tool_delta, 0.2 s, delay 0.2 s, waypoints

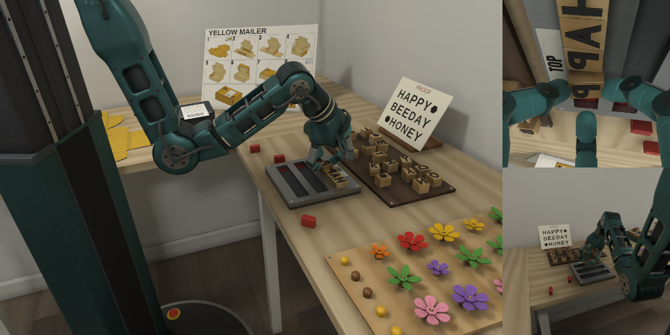R 136 419 758, 1 91 42, -98 -9 21, 26, tips 0 -23 152, 20 12 153, -15 9 150. Base. Camera 1317, -4 49 87, 100 9 0

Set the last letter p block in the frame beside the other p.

R504495506488507506486t500504499i494496498m501500500 B501500501
